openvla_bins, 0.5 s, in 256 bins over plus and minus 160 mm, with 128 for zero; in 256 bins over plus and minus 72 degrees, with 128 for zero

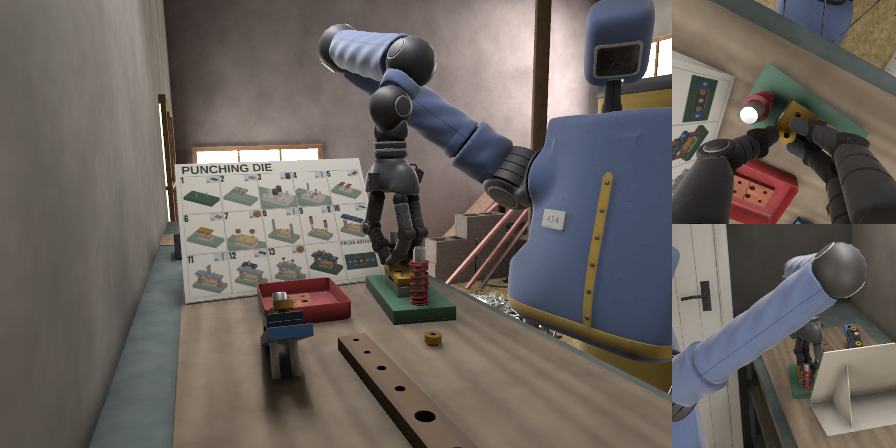R 103 57 854, 3 99 15, 62 10 -78, 9, tips 0 -17 176, 15 16 177, -15 14 177. Camera 281, -3 -99 -15

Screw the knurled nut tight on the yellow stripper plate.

128 127 127 128 119 127 34 128 113 133 128 140 132 128 140 131
